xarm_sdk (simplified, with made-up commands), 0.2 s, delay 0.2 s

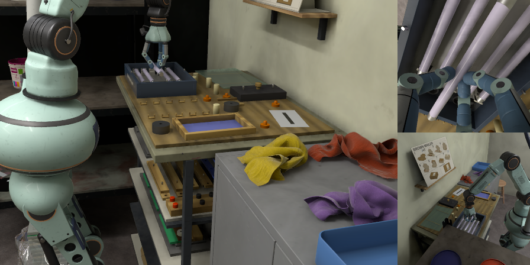R 366 298 99, -2 -1 -100, 100 -2 -2, 8, tips 0 -21 147, 6 4 146, -6 4 146. Base. Camera -3 -1356 495, 29 88 -37, 95 -30 3
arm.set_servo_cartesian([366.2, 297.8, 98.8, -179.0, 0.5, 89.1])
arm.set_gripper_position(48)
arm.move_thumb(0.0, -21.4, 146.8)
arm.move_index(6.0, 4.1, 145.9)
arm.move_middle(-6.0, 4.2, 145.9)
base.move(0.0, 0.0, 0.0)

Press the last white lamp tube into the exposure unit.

arm.set_servo_cartesian([380.2, 341.7, 95.9, -179.8, 0.0, 89.2])
arm.set_gripper_position(0)
arm.move_thumb(0.0, -15.6, 144.7)
arm.move_index(0.4, 0.5, 142.7)
arm.move_middle(-0.4, 0.6, 142.6)
